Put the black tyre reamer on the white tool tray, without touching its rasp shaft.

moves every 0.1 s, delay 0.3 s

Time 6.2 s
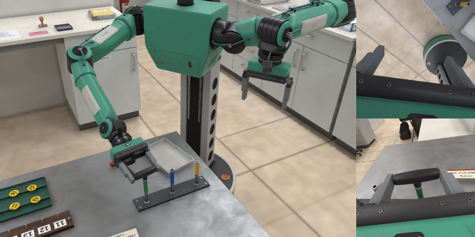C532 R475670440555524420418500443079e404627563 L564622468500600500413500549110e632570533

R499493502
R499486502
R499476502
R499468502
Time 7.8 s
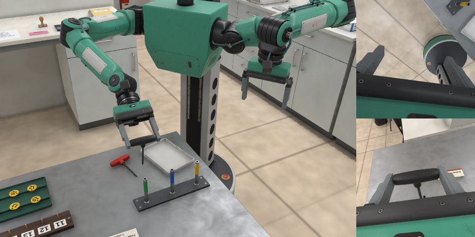C532 R476641445531551420407500464079e404596563 L564622468500600500413500549110e632570533

R513509530518501506500
R514512532518499506500
R515515533518497506500
R515518533517496506500
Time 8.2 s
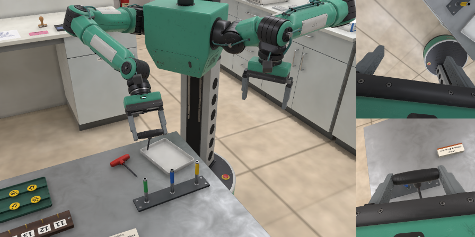C532 R481644456522573435405500468079e410586562 L564622469500600500413500549110e632570533

R516521533517495507500
R515523532517494507500
R514525531517494507500
R512528530516494507500
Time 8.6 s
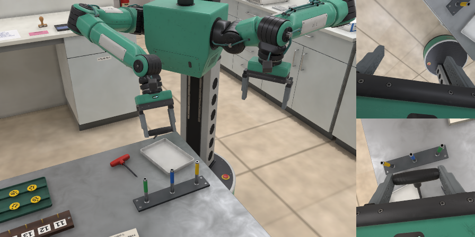C532 R488652470517589457407500463079e415586560 L564622469500600500413500549110e632570533

R511532529516494508500
R509534526516494508500
R508537523516495509500
R506539519516496509500
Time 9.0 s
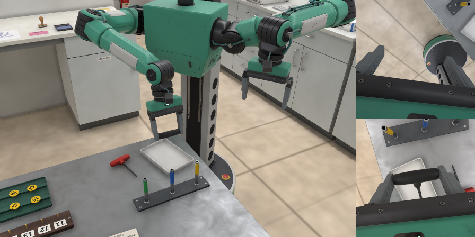C532 R493665482509598482411500455079e422591556 L564622468500600500413500549110e632570533

R504538515514498508500
R501534511512499507500
R500524507508499506500e522526495
R499514504505499504500e515521497
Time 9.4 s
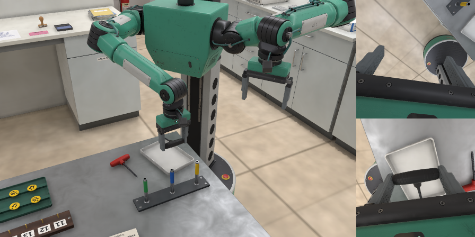C532 R496684491496600508414500449079e434602551 L565622468500600500413500549110e632570533

R499506502e507513499
hold
hold
hold
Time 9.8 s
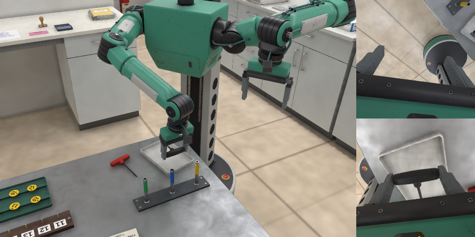C532 R496690492491598515414500448079e440610550 L564622468500600500413500549110e632569533

hold
hold
R499499501
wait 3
R500503502
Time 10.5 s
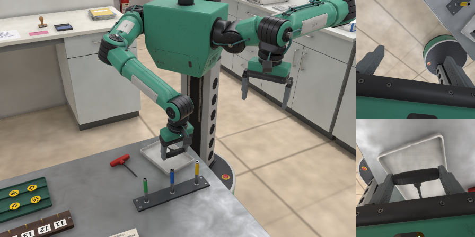C532 R496690492491598515414500448079e440611550 L564622468500600500413500549110e632569533

R500507503
R500511503501500500500
R500514502
R500514502
R499510502
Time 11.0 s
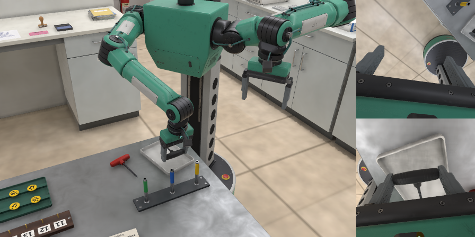C532 R496693492491598515414500448079e440613550 L564622469500600500413500549110e632569533

R499506502
R499504501
hold
hold
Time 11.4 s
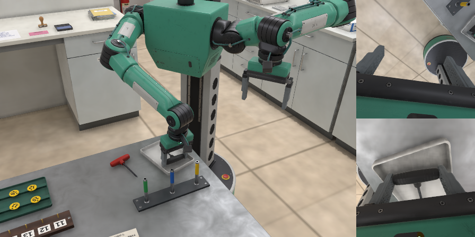C532 R496698492491598516414500448079e441616550 L564622468500600500413500549110e632569533

hold
R500499502500500500510
R500499502500500500509
hold
hold
